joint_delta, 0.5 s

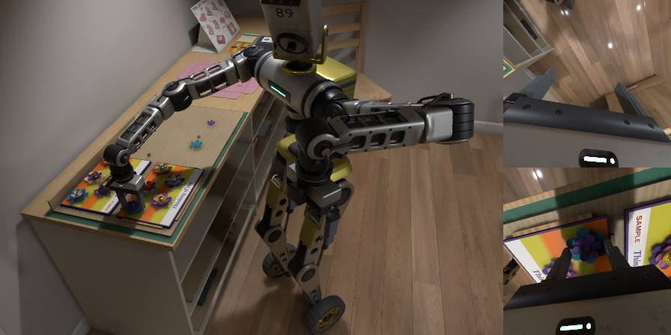R joints 76 15 -92 42 -95 76 -14, 590 -171 46, 0 -1 -100, 67 -74 0, 61. L joints 12 115 0 108 117 -95 16, 323 429 349, 0 0 -100, 0 100 0, 110. Torso joints 465. Base. Camera 690 855 949, -37 -68 -63, -86 51 -4

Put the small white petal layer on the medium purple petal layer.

R531522505547506532522500 B500500500
